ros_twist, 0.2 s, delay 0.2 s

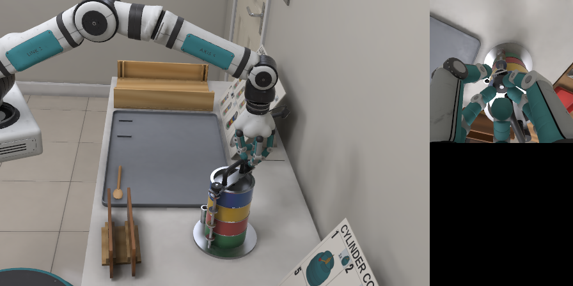R 644 -367 234, 0 0 -100, -78 -62 0, 32, tips 0 -34 147, 16 -5 147, 10 13 147, 13 -17 93, -15 -5 147. Base. Camera -69 -1286 997, 46 71 -53, 87 -49 9

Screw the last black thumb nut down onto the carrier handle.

twist: {linear: {x: 0.001, y: -0.002, z: 0.019}, angular: {x: 0.01, y: 0.01, z: 0.85}}
gripper: {position: 0.031}
thumb: {thumb_x: 0.000, thumb_y: 0.000, thumb_z: 0.000}
index: {index_x: -0.007, index_y: -0.002, index_z: -0.003}
middle: {middle_x: 0.000, middle_y: 0.000, middle_z: 0.000}
ring: {ring_x: 0.000, ring_y: 0.000, ring_z: 0.000}
little: {little_x: -0.007, little_y: 0.009, little_z: -0.003}
cmd_vel: {linear: {x: 0.000, y: 0.000}, angular: {z: 0.00}}
